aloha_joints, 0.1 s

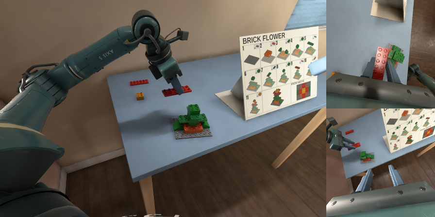R joints 120 45 -80 113 -77 79 35, 427 -88 312, 45 38 -81, 63 -77 -1, 46. L joints 71 52 -51 108 -98 89 8, 499 202 142, 33 -31 -89, -68 -73 0, 31. Torso joints 255. Base. Head 29 40. Camera 104 41 412, 67 36 -65, 48 -88 0
[1.247, 0.911, -0.897, 1.892, -1.707, 1.559, 0.133, 0.28, 2.100, 0.787, -1.388, 1.976, -1.340, 1.385, 0.614, 0.42, 0.255, 0.000, 0.000, 0.000, 0.498, 0.706]

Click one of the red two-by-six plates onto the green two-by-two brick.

[1.272, 0.816, -0.915, 1.906, -1.686, 1.578, 0.097, 0.00, 2.100, 0.787, -1.388, 1.976, -1.340, 1.384, 0.614, 0.42, 0.255, 0.000, 0.000, 0.000, 0.498, 0.706]
